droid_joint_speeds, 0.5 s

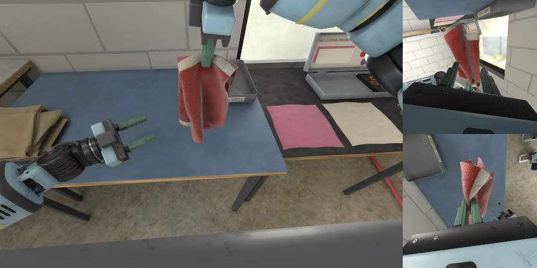R joints 124 17 -70 87 87 -102 -19, 539 -41 1143, 24 11 -96, -97 3 -24, 7. L joints 56 60 -53 117 -16 15 52, 484 129 976, 45 -89 1, 82 42 40, 48. Torso joints 425. Base. Head -4 52. Camera 179 -5 1327, 62 -4 -79, -7 -100 0

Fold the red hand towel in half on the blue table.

[0.00, 0.00, 0.00, 0.00, 0.00, 0.00, 0.00, 0.96, 0.46, -0.19, -0.35, -0.58, 0.02, 0.66, 0.45, 0.59, 0.000, 0.000, 0.000, 0.000, 0.00, 0.00]
